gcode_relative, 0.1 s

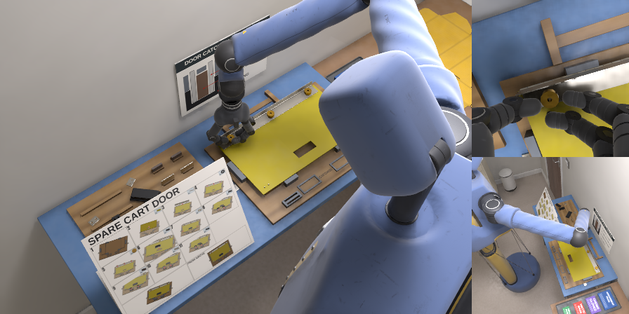R 666 -413 33, 0 0 -100, -56 -83 0, 16, tips 0 -24 160, 15 26 161, -15 4 155. Base. Camera 16 407 1402, 36 -46 -81, -79 -62 1

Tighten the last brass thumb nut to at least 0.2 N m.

G91 G1 X0.0 Y0.0 Z0.0 A0.0 B0.0 C0.0 S36.1
M100 (thumb) 0.0 1.5 -0.5
M100 (index) 0.0 -1.4 -0.7
M100 (middle) 0.0 1.4 0.2
